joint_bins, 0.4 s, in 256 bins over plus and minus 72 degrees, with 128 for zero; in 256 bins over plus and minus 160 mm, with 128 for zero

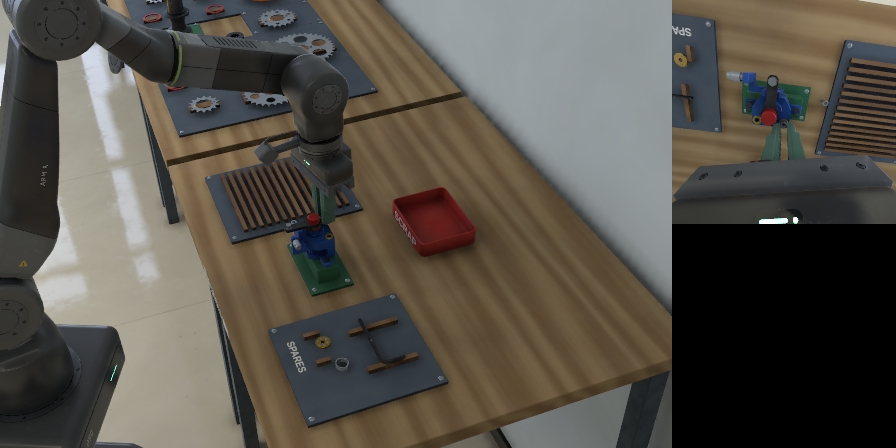R joints -33 32 80 0 68 -4, 515 217 81, 0 -1 -100, -60 80 -1, 8. Torso joints 369. Base. Camera 662 -853 941, -9 77 -63, 100 8 -5

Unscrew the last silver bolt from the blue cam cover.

127 127 129 128 127 44 0 128 128 128 128
